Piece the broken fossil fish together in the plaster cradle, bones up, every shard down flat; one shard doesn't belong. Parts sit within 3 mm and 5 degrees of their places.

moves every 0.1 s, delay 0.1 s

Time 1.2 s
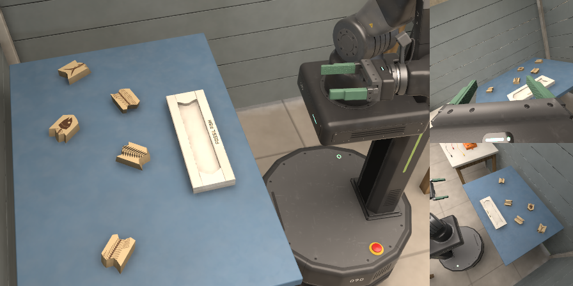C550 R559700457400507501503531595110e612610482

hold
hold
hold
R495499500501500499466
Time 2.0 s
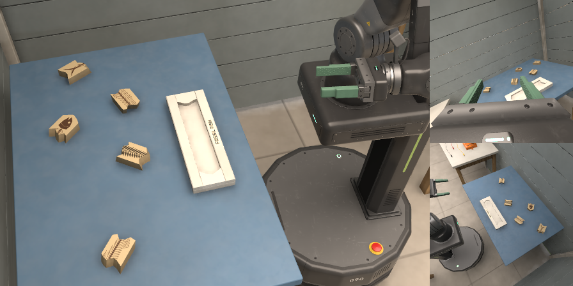C550 R552698455401511505507522597076e604608485

R456487500510501493500
R452485504509500493500
R452484507508500493500
R452485509506499493500
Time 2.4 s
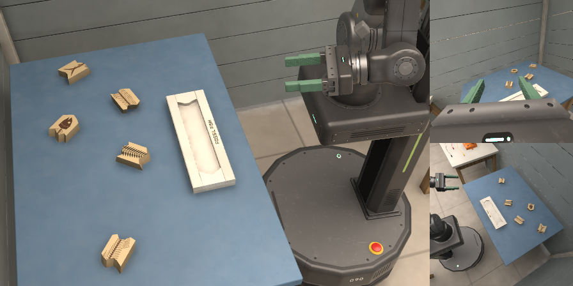C550 R532692456403521509511507599076e593605501

R452486511504498493500
R453487515503498493500
R454488517503498493500
R454488519502497492500
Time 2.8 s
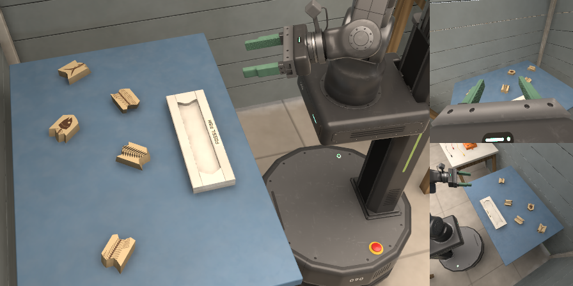C550 R511687462406532509509501600076e596605514

R455489521501496492500
R456491523501496492500
R457494524502495491500
R457497526502495491500
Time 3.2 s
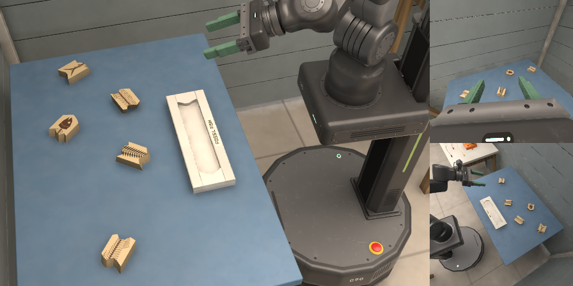C550 R491683472410544504503497600076e601605516

R457499528501495492500
R458503528500494493500
R459506528500493493500
R459509528500492494500
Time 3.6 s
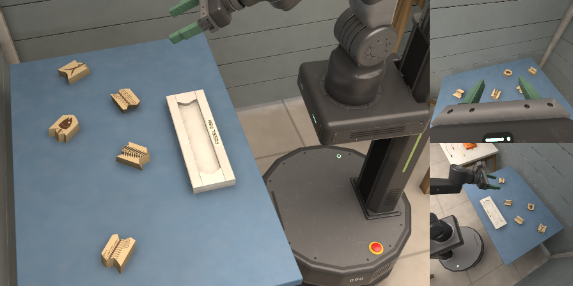C550 R473684484416554496493497600076e595604511

R460512528500492496500
R462516529499492496500
R463519528499491497500
R465522528499491499500
